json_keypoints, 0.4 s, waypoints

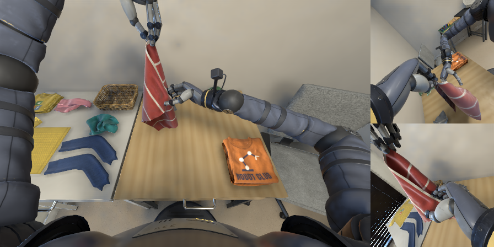R 486 67 1092, -17 94 -31, 98 18 0, 33, tips 15 23 125, 21 71 125, 4 71 125, -13 72 122, -27 74 109. L 525 95 1268, -10 -17 -98, 7 98 -18, 0, tips 16 -42 124, 22 -50 126, 5 -47 126, -12 -47 122, -28 -49 109. Base. Head 0 52. Camera 125 0 1406, 61 0 -79, 0 -100 0
{"right": {"points": [507.2, -45.4, 1129.2, 460.2, 62.1, 1092.4, 512.5, 71.8, 1092.5], "thumb": [15.4, 22.7, 124.7], "index": [20.7, 70.9, 125.3], "middle": [4.0, 71.0, 125.4], "ring": [-12.7, 71.9, 121.8], "little": [-27.1, 73.9, 109.2]}, "left": {"points": [537.7, 115.9, 1385.2, 526.0, 105.1, 1265.8, 524.6, 85.5, 1269.4], "thumb": [15.6, -42.0, 124.2], "index": [22.0, -50.3, 125.7], "middle": [5.2, -47.1, 125.5], "ring": [-12.5, -47.3, 121.9], "little": [-28.0, -48.8, 108.8]}, "base": [0.0, 0.0, 0.000], "head": [0.001, 0.909]}

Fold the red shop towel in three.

{"right": {"points": [506.6, -45.4, 1128.7, 459.9, 62.2, 1091.9, 511.8, 71.8, 1091.9], "thumb": [15.5, 22.7, 124.8], "index": [20.7, 71.0, 125.8], "little": [-27.1, 73.8, 109.2]}, "left": {"points": [537.6, 115.9, 1385.3, 525.9, 105.2, 1265.9, 524.4, 85.6, 1269.5], "thumb": [20.4, -78.6, 102.6], "index": [18.7, -28.7, 114.7], "middle": [4.9, -36.8, 119.0], "ring": [-12.5, -48.0, 121.8], "little": [-27.9, -49.2, 108.8]}, "head": [-0.001, 0.908]}
